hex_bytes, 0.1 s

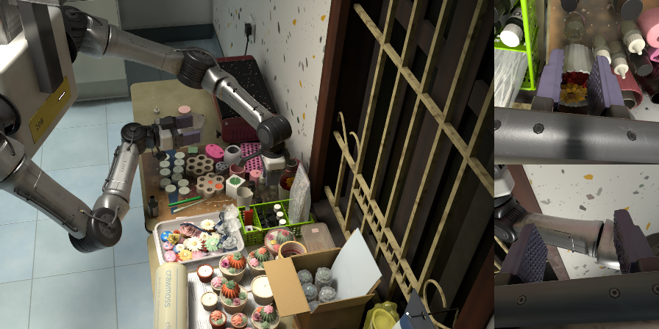R -134 1073 1350, 94 2 33, -33 0 94, 67. L 100 1163 1243, 0 100 0, -21 0 98, 26. Base. Camera 1279, 2 67 74, 100 -3 0

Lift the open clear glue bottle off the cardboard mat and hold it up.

80581080A7F27EE7FA49D800800800800800800B82800800800
